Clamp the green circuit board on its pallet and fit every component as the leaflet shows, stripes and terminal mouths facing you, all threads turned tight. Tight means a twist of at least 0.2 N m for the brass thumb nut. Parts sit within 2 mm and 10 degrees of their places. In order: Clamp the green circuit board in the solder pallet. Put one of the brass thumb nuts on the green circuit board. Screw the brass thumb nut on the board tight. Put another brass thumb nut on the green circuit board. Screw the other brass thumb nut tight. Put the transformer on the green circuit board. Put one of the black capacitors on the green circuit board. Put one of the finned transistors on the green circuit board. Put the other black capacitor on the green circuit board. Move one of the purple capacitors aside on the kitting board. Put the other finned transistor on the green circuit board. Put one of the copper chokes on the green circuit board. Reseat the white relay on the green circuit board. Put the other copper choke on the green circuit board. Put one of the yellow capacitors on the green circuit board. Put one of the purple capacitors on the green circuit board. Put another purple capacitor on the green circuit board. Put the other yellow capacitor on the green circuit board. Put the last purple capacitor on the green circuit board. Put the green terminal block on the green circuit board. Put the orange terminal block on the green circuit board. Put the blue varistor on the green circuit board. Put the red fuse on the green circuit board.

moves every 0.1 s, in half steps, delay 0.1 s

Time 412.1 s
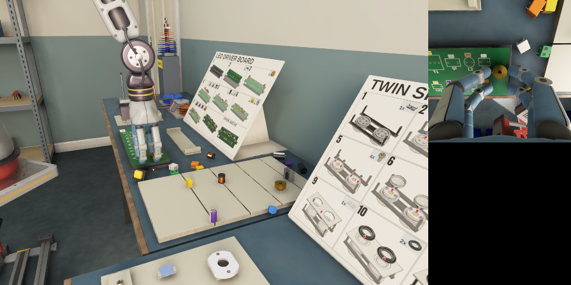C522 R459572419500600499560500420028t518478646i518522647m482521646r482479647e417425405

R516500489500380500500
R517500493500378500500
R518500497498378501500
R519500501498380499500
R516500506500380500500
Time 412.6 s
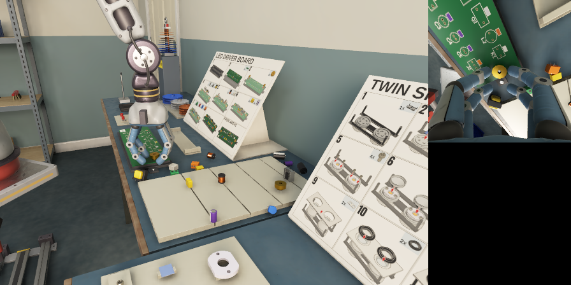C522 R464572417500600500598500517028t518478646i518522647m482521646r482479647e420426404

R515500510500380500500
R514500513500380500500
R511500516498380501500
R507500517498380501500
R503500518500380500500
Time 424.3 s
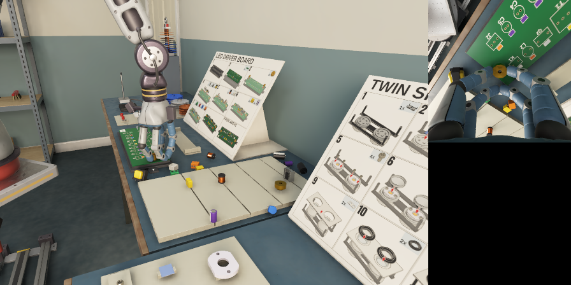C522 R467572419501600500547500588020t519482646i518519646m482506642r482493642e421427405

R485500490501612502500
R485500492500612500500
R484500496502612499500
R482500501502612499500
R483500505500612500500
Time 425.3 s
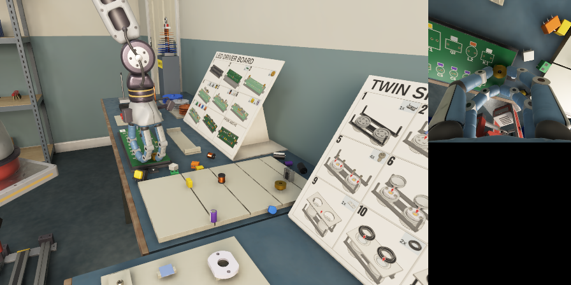C522 R459572419500600500566500425020t518483646i518519646m482506642r482493642e418425405

hold
Rt500513495i499480492m500493497r500507497
Rt500522490i499468484m500481489r500518490
R500500500500502500500t500528485i499460477m500474483r500526484
R498500501500516500500i499460476
R497500503500530500500t501529485i499459476m500474483r500526484
R497500505500536500500i499459476
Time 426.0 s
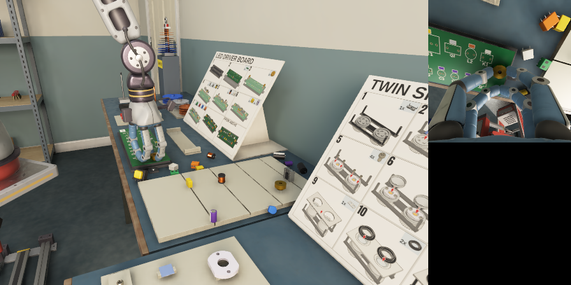C522 R459572419500600500563499422018t518483646i518518646m482505642r482495642e418426405

R499500498500492500500i499459476
hold
R501500498
hold
hold
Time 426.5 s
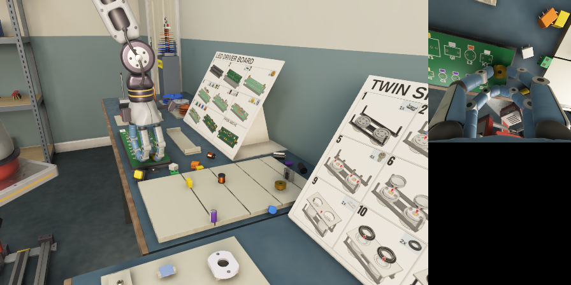C522 R459572419500600500561500421018t519484646i518518646m482505642r482495642e417425405

R501498502500514500500
R499498504500528500500
R499498504500534500500
R499498504500532500500
R501498502500520500500
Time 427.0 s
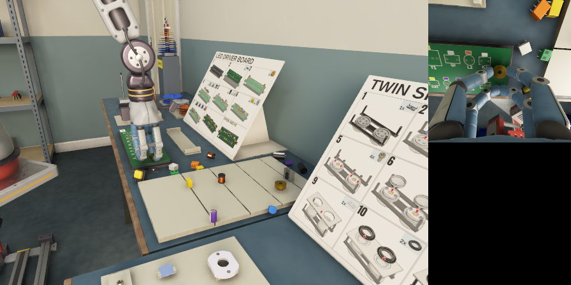C522 R459572420500600499543499410018t518484646i518518646m482505642r482495642e417425406

hold
Ri499459476
Ri499459476
R500498500500506500500i499459476
R501498502500516500500i498459476
R501498504501526498500i498459476
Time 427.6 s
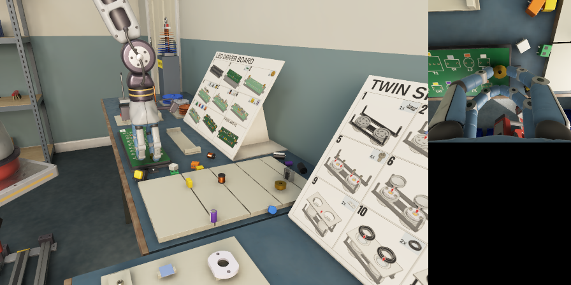C522 R459572420500600499536499407018t518483646i518518646m482505642r482495642e417426406

R501498502501520498500i498459476
Ri498459476
Ri498459476
R500498500500502500500i498459476
R500498500500504500500i498459476
R501498502500516500500i498459476
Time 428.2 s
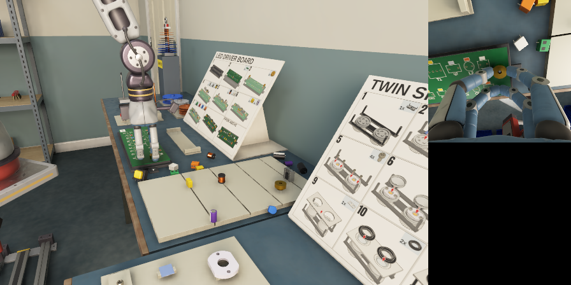C522 R459572420500600500528500404018t518483646i518518646m482505642r482495642e417425406

R501498504500526500500i498459476
R501498502500520500500i498459476
Ri498459476
Ri498459476
Ri497459476
R500498500500504500500i497459476
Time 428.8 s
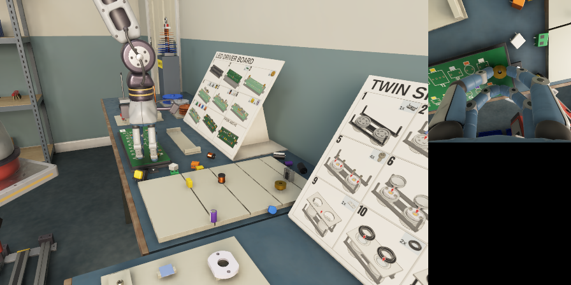C522 R459572421500600500517500401018t518483646i518518646m482505642r482495642e417426406

R501498502500516500500i497459476
R501498504500526500500i497459476
R501498502499520498500i497459476
R500498500499510498500i497459476
R500498500i497459476
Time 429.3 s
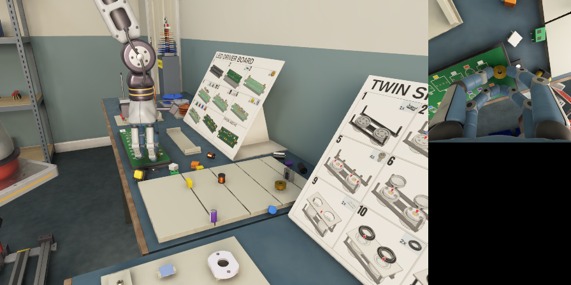C522 R458572421500600499505499400018t518483646i518518646m482505642r482495642e417426407

Ri497459476
R500498500500504500500i497459476
R501498502500516500500i496459476
R501498504500526500500i496459476
R501498502500520500500i496459476
Ri496459476
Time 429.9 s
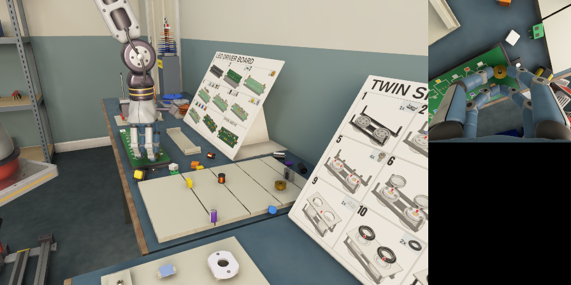C522 R459572422500600499494499400018t517484646i518518646m482505642r482495642e417426407

Ri496459476
Ri496459476
Rt501522489i497468484m500480488r500520488
Rt500508497i499488496m500493497r500507497
Rt500499500i500500501m500500501r500500501
Ri500501500m500501500r500499500
hold
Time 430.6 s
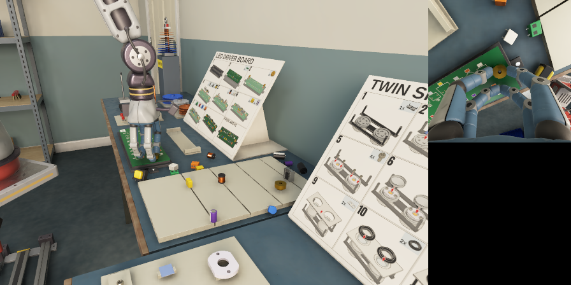C522 R459572422500600499492499400022t518481646i518519647m482506643r482493643e417426407

Rt500500499i500500499m500500499r500500499
Rt500498499i500502499m500502499r500498499
Rt500493500i500506500m500510502r500490502
Rt500491500i500508500m500515503r500485503
Rt500495500i500505500m500515503r500486503
Rt500499500i500502500m500510502r500490502
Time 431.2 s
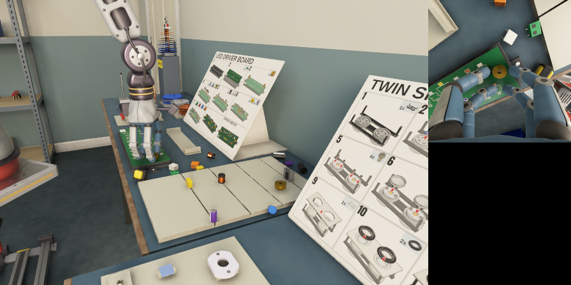C522 R459572422500600499492499400034t518475646i518525647m482515644r482485644e417426407

Rm500506502
Rm500503501r500497501
Rr500498501
R502498499m500501500
R504478499501500498500
R513458494
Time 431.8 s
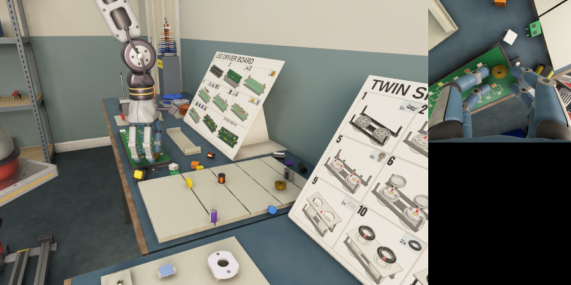C522 R459572422500600499492499400037t518474646i518527647m482526647r482474647e417425407

R543460477501496496500
R578476461501490498500
R598488449500482500500
R607496445497476503500
R611500444497468505500
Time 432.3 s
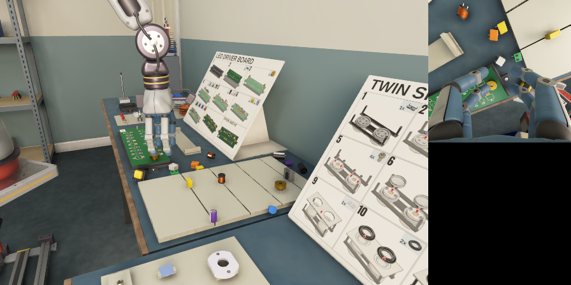C522 R476564413502600500502500400037t518474646i518527647m482526647r482474647e421427400

R611500444497464505500
R608498442499460504500
R608500442501458504500
R608500442501458502500
R607500445500460500500
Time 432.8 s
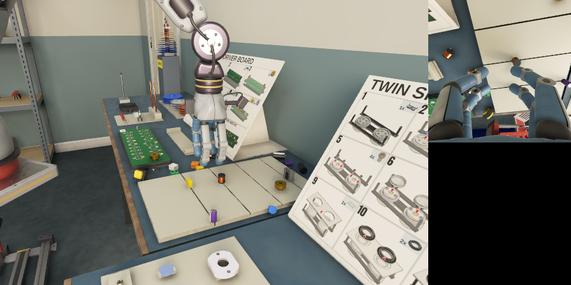C522 R505564399497600500536501407037t518474646i518527647m482526647r482474647e439439393

R600502449499466498500
R589506454501472498500
R574510462501478496500
R564510469499484496500
R550508478499492496500
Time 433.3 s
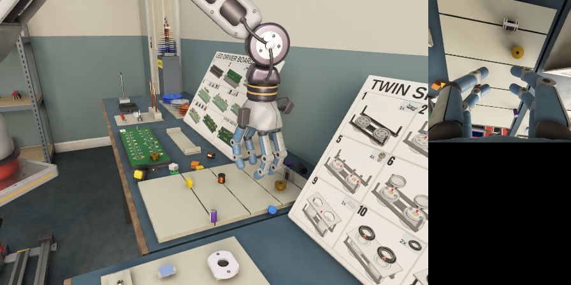C522 R528565387498600500558502419037t518474646i518527647m482526647r482474647e451449388

R536508481501496496500
R520504490
hold
hold
hold
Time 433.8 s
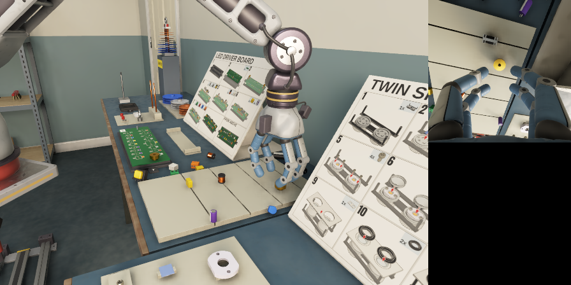C522 R536567384500600500562500421037t518474646i518527647m482526647r482474647e455455386

hold
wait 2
R500510500
R502522501
R502528501
R502524501498500501500
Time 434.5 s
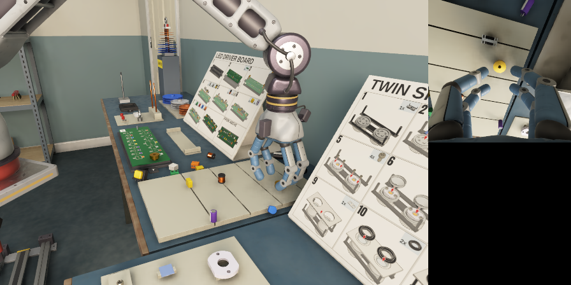C522 R536570384500600500562500421037t518474646i518527647m482526647r482474647e456456386

R500520500
R500514500
R500508500
R500506500
hold
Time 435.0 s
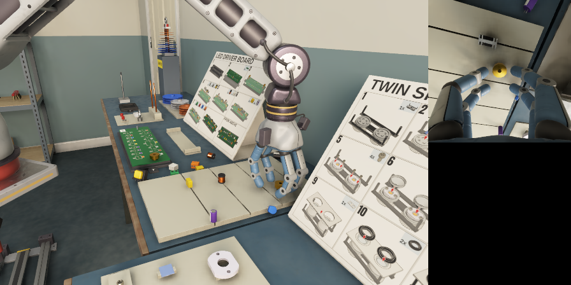C522 R536574384500600500562500421037t518474646i518527647m482526647r482474647e458458387

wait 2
Rt500502501i500496500m500496500r500504500
Rt500506501i500493500m500493500r500507500
Rt500509500i500490500m500490500r500510500
Rt500506500i500495500m500495500r500505500
Rt500506500i500495500m500495500r500505500
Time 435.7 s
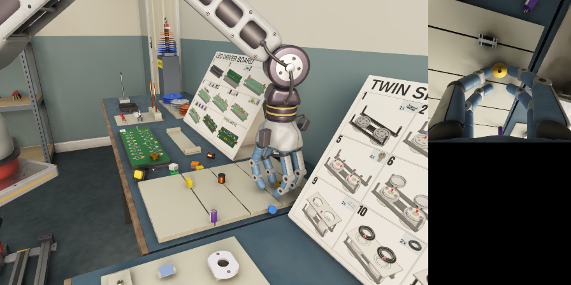C522 R536574384500600500562500421023t518481647i518520647m482518647r482482647e458458387

Rt500504498i500494498m500496498r500504498
Rt501509496i500486494m500488495r500512495
Rt501514494i500478491m500482492r500518492
R499486502500498500500t500514494i500478491m500484493r500516493
R495462504501496498500t500516494i500478491
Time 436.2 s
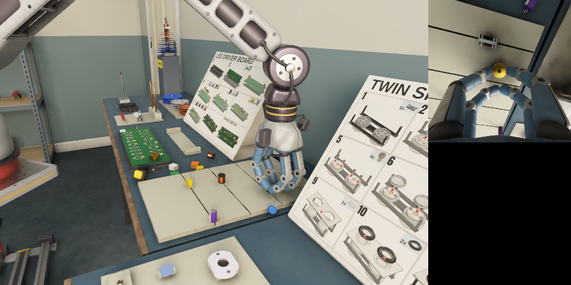C522 R536573384500600500562500422020t519482646i518518646m482506642r482494642e457458387

R478452519501482498500
R454462544501458502500
R439478563499438504500
R436490566502428506500
R439498563502424506500
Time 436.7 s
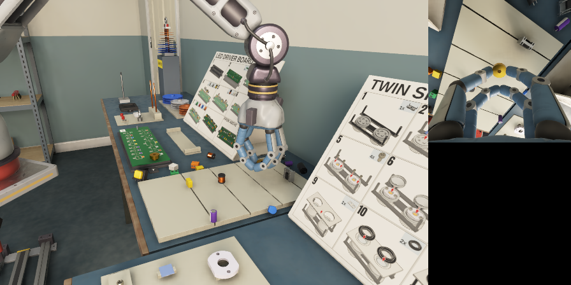C522 R526565394499600500585501447019t519482646i518518646m482506642r482494642e450449391

R445500561502424506500
R448500558503424503500
R454500557503424503500
R456500556502424501500
R458500556502424501500
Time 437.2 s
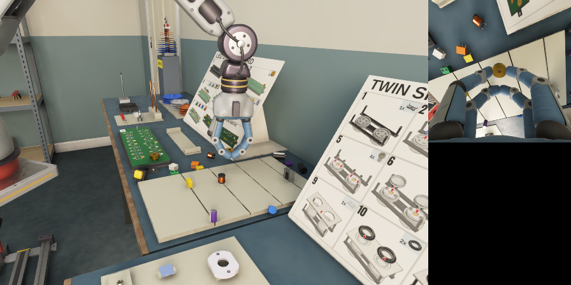C522 R511565411496600500598504521019t519482646i518518646m482506642r482494642e442441400

R458500556504424501500
R460502557504424501500
R458500556504424501500
R458500556504422501500
R458498558504422499500
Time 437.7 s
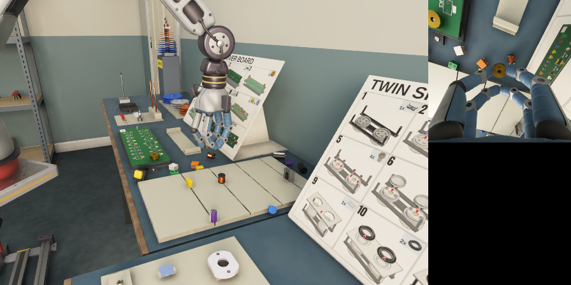C522 R499565426495600501560502580019t519482646i518518646m482506642r482494642e436437407

R458502558504424499500
R456500558504424499500
R456500558504424499500i501478492
R452500557504424499500i501478492
R452500557504424499500i501478491
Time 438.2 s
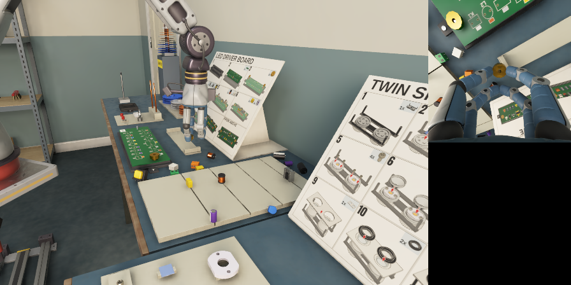C522 R487565441496600501494499600019t519483646i518518647m482506642r482494642e429434414

R450498558502424499500i501478491
R448500558502424499500i502478491
R446500557504424499500i502478491
R446500557504424499500i502478491
R443498556504424499500i502478491
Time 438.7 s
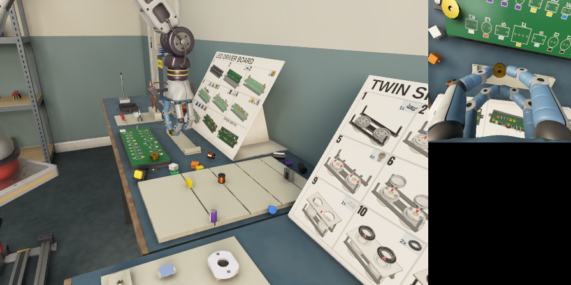C522 R474565454497600501436497577019t519483646i518518647m482506642r482494642e423432420

R439498557503424497500i502478491
R437498555503424497500i502478490
R435500556504424499500i502478490
R433502557504424499500i502478491
R431504557503424497500i502478491
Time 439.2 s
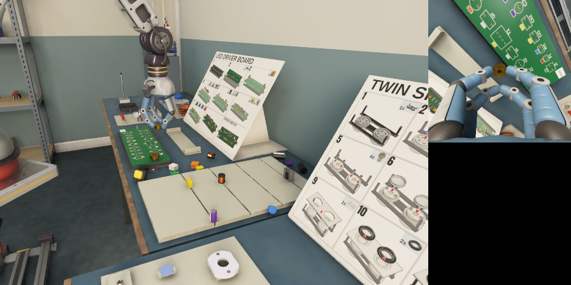C522 R456565471498600502401497511019t519483646i518518646m482506642r482494642e413430428

R430506555501426498500i502478491
R434506552502432499500i502478491
R439506549502440499500i502478491
R444506543502450499500i502478491
R452506536502460499500i502478491
